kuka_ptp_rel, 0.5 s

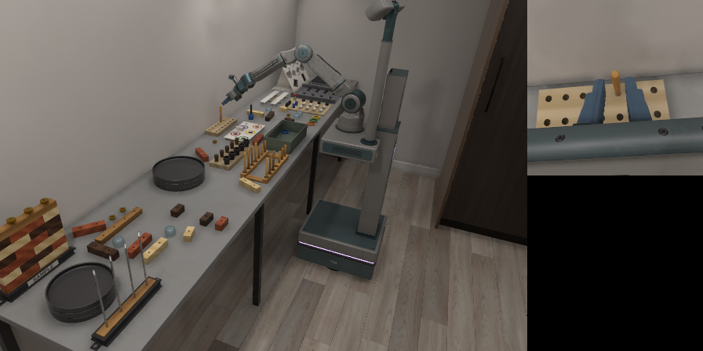R joints 5 50 22 79 -72 19 -114, 824 83 160, 71 0 -70, -1 -100 0, 22. Torso joints 520. Base. Camera -290 2146 980, 33 -80 -50, -92 -39 3

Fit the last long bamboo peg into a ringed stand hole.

PTP_REL {A1 -2.53, A2 6.73, A3 -3.44, A4 -5.49, A5 -2.70, A6 -2.31, A7 2.90}
